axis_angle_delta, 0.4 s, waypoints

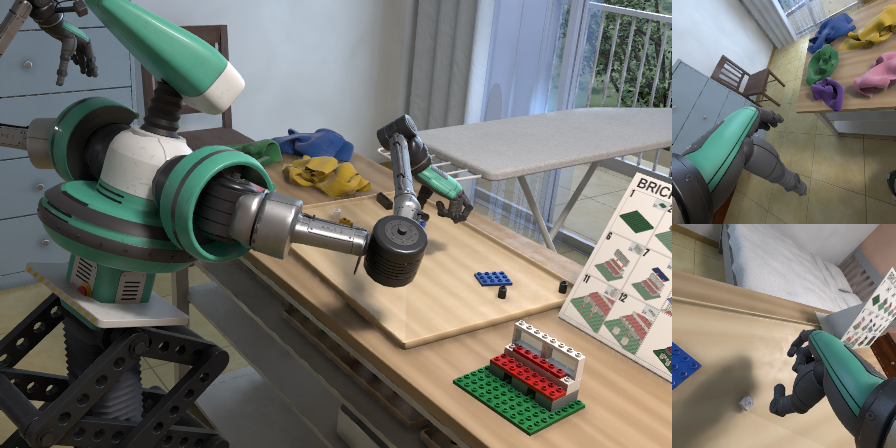R 595 -298 81, 2 0 -100, 65 -76 1, 30, tips 16 16 107, 16 79 108, 6 43 74, -10 40 66, -22 39 59. L 196 471 289, -2 1 -100, -90 -43 2, 96, tips 15 12 123, 21 -106 124, 4 -106 125, -13 -107 122, -28 -104 102. Base. Camera -658 -1230 719, 66 65 -39, 72 -70 5

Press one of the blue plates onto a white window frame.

right position: 7.6 12.6 -4.7; rotation: 0.03 0.06 -1.00 11.3; gripper: 3.0; thumb: 0.0 0.0 0.0; index: 0.0 0.0 0.0; middle: 0.0 0.0 0.1; ring: 0.0 0.0 0.0; little: 0.0 0.0 0.0
left position: 0.0 0.0 0.0
base: 0.0 0.0 0.0
